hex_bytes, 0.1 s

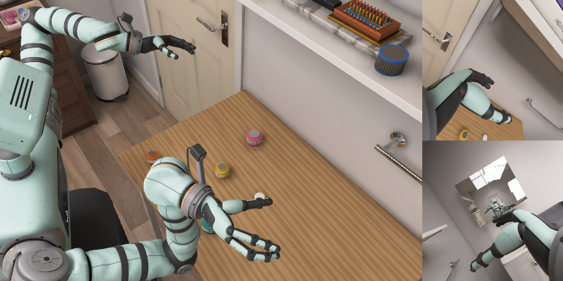R 71 564 303, 99 11 -3, -1 -19 -98, 81, tips 13 -10 103, 18 89 104, 3 90 105. L -102 621 850, 82 15 -55, -48 -32 -82, 70, tips 13 1 105, 18 -82 106, 3 -81 105. Base. Camera 1062, -3 76 65, 100 4 0

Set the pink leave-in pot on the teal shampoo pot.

6FD6E981385C91565F0008008008008008008008008008007726C48167798258BE2FA800800800800815802800800800800800800
